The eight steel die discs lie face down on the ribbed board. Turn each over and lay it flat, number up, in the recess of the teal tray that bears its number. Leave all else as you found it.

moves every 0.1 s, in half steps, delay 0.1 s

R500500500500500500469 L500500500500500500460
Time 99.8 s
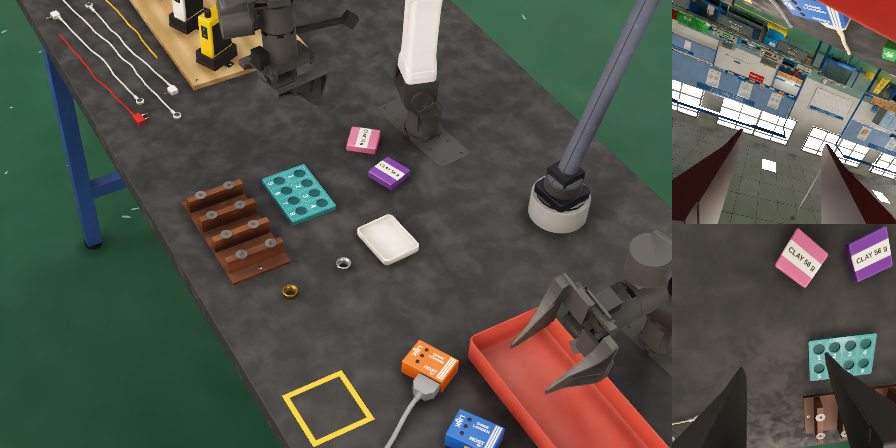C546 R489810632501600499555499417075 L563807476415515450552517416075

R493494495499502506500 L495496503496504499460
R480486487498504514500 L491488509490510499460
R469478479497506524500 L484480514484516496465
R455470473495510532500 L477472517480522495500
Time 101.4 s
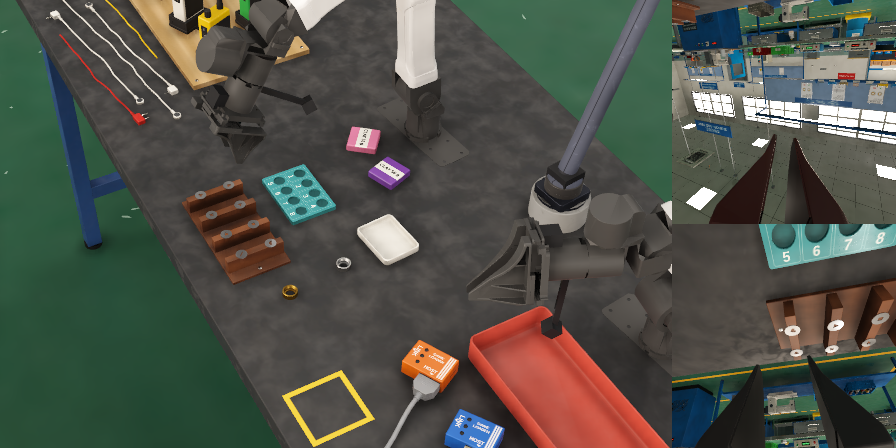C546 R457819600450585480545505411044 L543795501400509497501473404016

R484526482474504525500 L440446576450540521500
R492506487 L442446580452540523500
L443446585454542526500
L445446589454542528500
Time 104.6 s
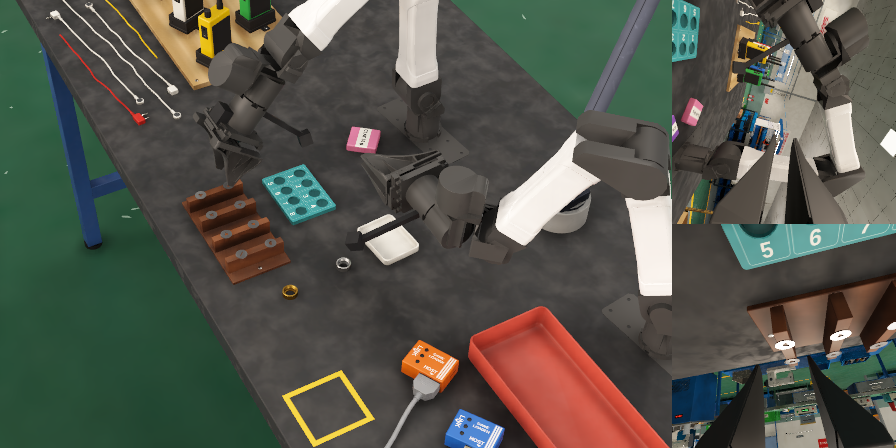C546 R454827597439575473542501409044 L509799571454498589489401493016

R509546495500506500500
R507538497
hold
hold
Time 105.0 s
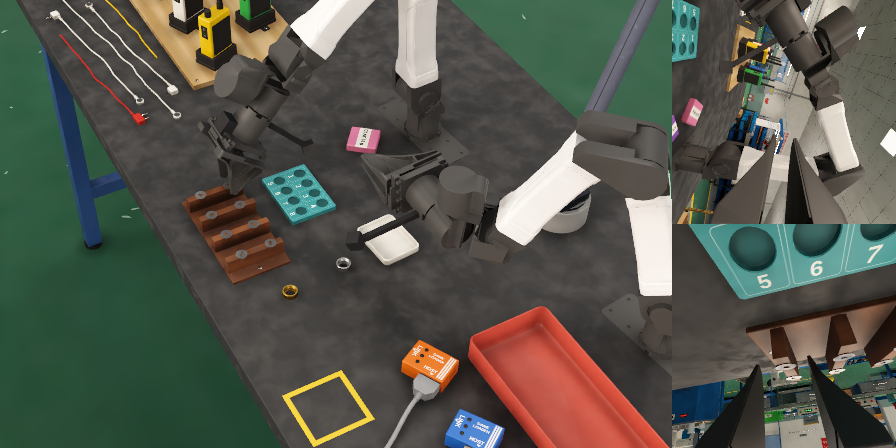C546 R455831596439574474540501409044 L509798571454498589489401493016

hold
hold
R504516499
R504516499500502498473
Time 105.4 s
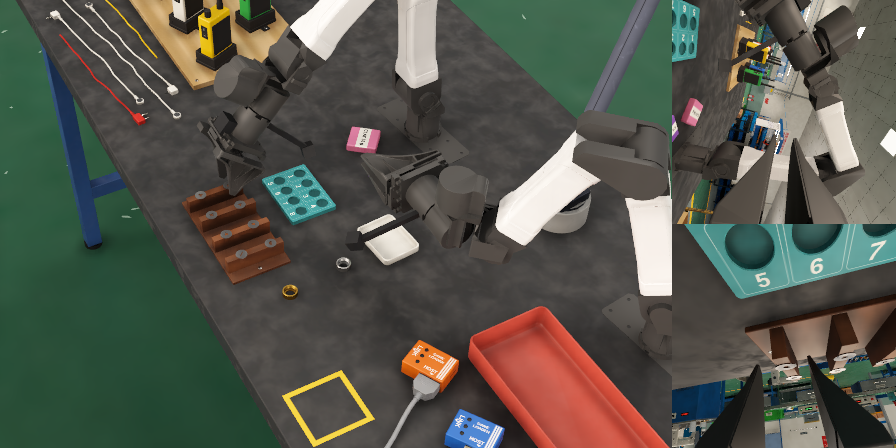C546 R455831596438574474540501408044 L509798571454498589489401493016

hold
hold
R506518499502502498497
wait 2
R506514499502500498500
R507500497500492500500
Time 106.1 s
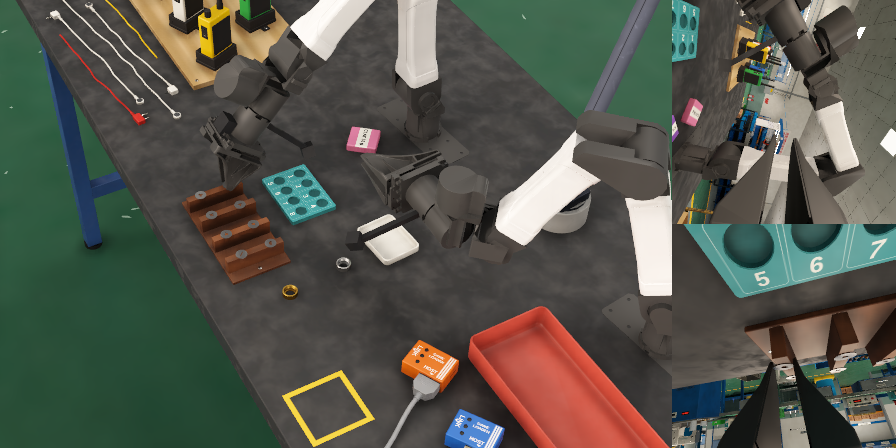C546 R455831596437573474540501408018 L509798571454498589489401493016

R505484495500482502500
R505466493499474504500
R507448491497464506500
R516426486497456510500
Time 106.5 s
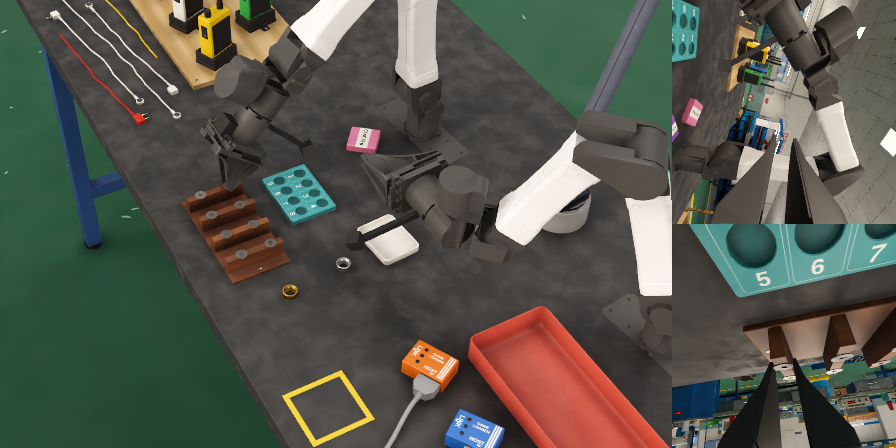C546 R455831596439574471544502410018 L509798571454498589489401493016

R525406483494450511500
R537396469494444515500
R548394459494440515500
R562404452496436516500
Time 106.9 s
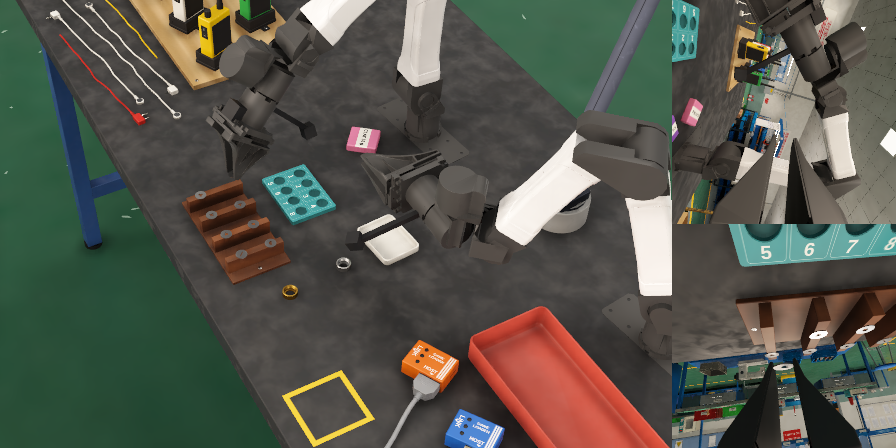C546 R458821594442570458560502420018 L509798571454498589489401493016

R573416446498436514500
R583424441498434514500
R588426440498434514500
R585426446496436514500
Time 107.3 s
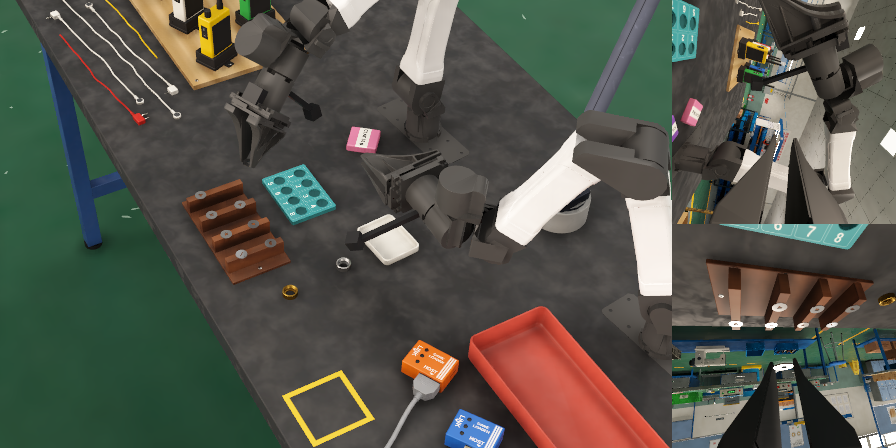C546 R467811587451566443579506438018 L509798571454498589489401493016

R582426447496436514500
R580426447496436516500
R582428447496436516500
R585432446496436516500
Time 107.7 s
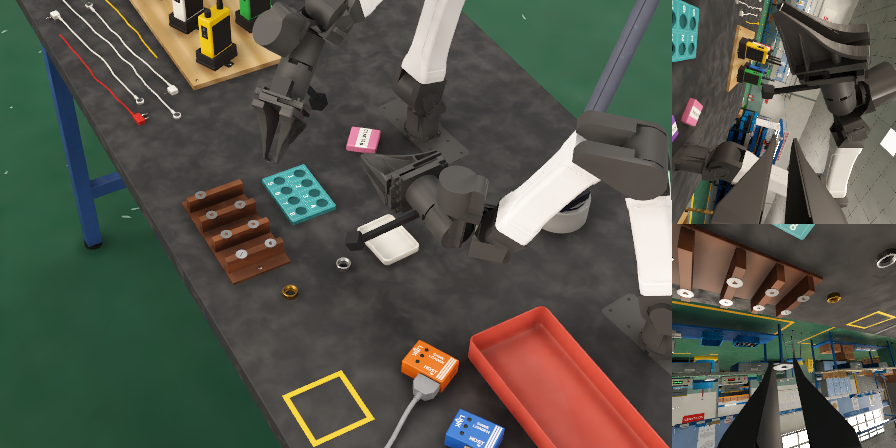C546 R477802580464563431591510461018 L509798571454498589489401493016

R587434446496438516500
R585440444498438514500
R583446443498438512500
R581450441498438512500
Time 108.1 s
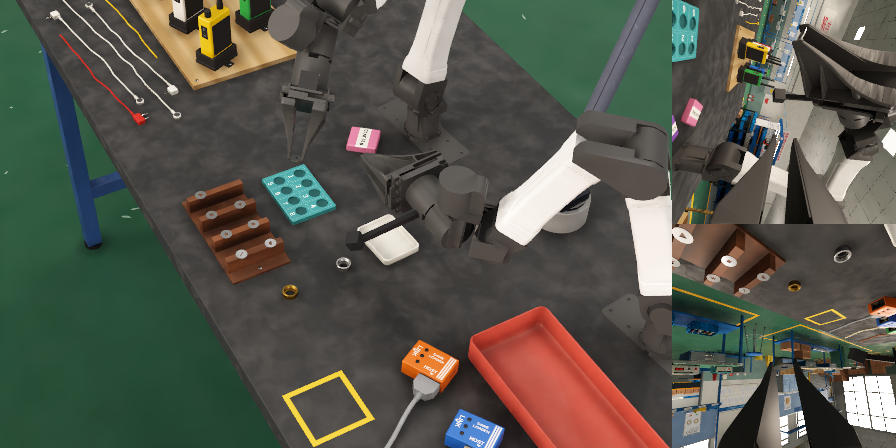C546 R487795573479560423598516486018 L509798571454498589489401493016

R580456439499438510500
R578464437501436510500
R572470436501438510500
R557476444501444508500
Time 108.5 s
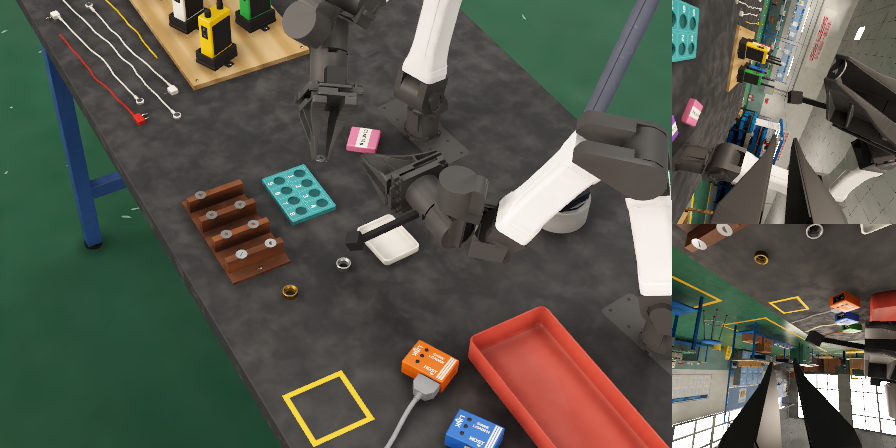C546 R497788564497558419597522512018 L509798571454498589489401493016

R539480455499454508500
R524486471
hold
hold
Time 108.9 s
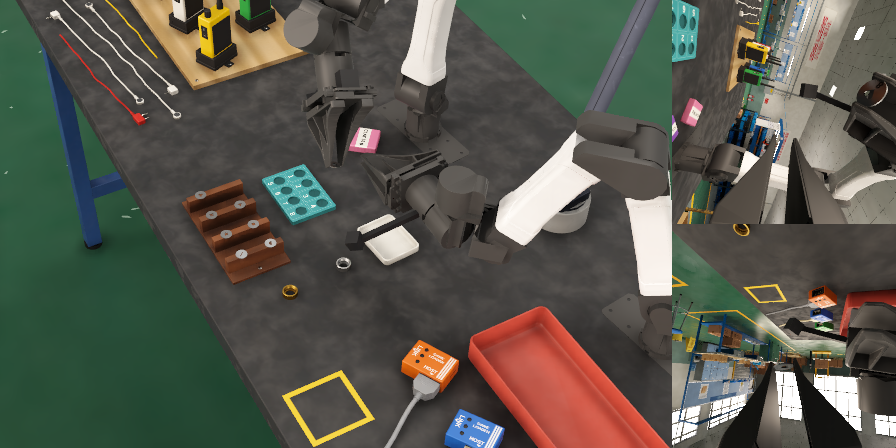C546 R501786558510558419592526529018 L509798571454498589489401493016

hold
hold
hold
R503500507508480503500 L498502498493500517500
R497504522515470508500 L505510497486500528500
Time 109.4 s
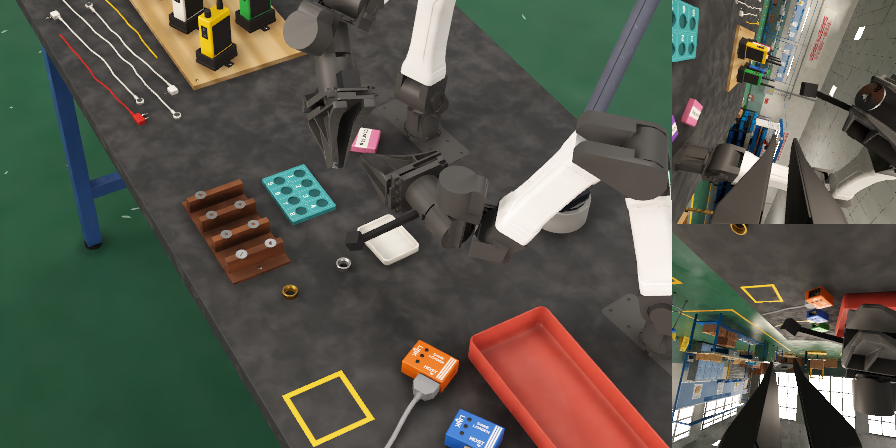C546 R502786558511558419591526531018 L509798571454498589490401493016

R488506539520458513500 L507512495478500541500
R482510552526454518500 L507516495475500547500
R484516566527452520500 L507520495472500551500
R493526574531452521500 L505520495473500549500
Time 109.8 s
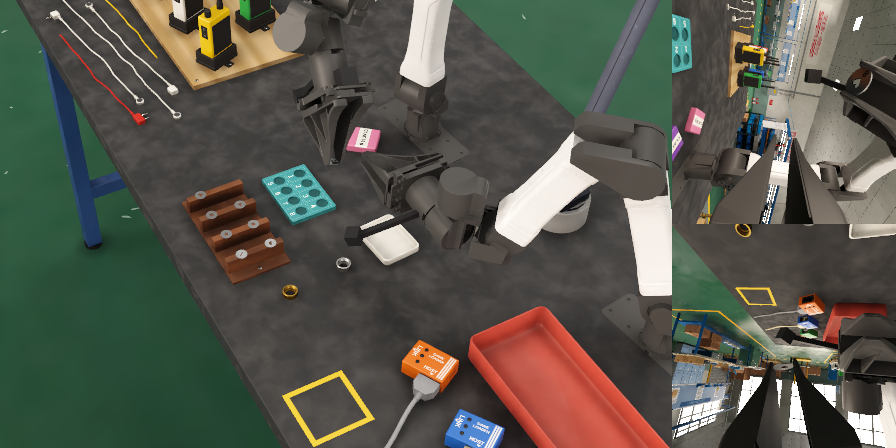C546 R500785559516562423587528541018 L509798571454498589499400497016

R509538578533450521500 L505520495476500543500
R518550582536452519500 L505518493481500536500
R529552577537454522500 L505516493486500526500
R537550568535456521500
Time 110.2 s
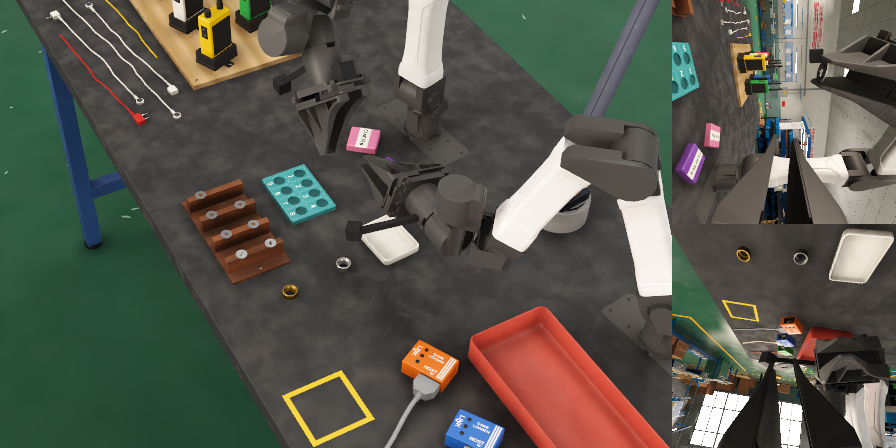C546 R499789569524574437572530562018 L510799571454499589520402509016

R541550548534458519500
R544542529528462514500
R537518507516472514500
R525498498504486513500
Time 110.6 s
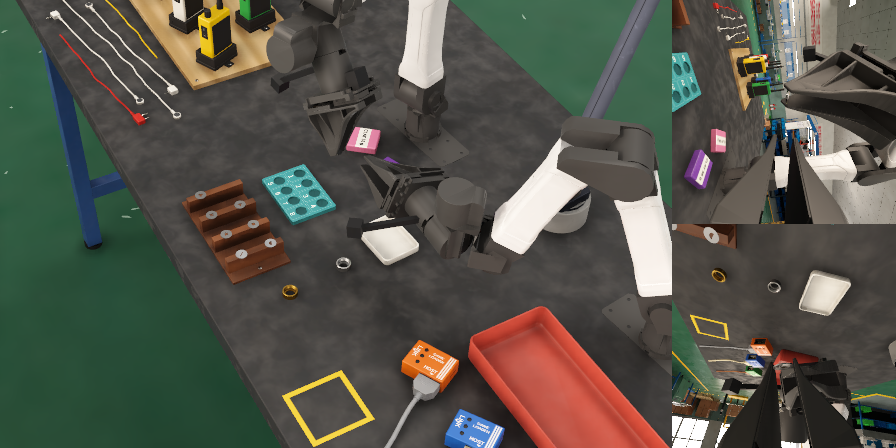C546 R503795575528584453557525578018 L510799571454499589526404512016

R512492498499494510500
hold
hold
R502494502
